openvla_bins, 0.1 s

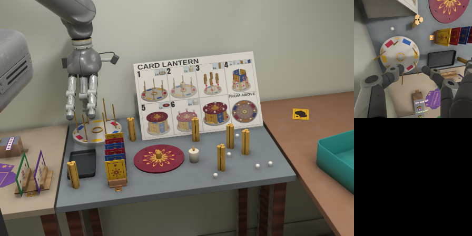R -265 -39 1334, 6 94 35, -1 35 -94, 44, tips 0 -35 175, 30 125 157, 0 33 178, -30 125 157. Camera 688, -6 -88 -46

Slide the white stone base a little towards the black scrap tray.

129 139 134 127 128 127 75 128 128 128 128 128 128 128 128 128 128 128 128
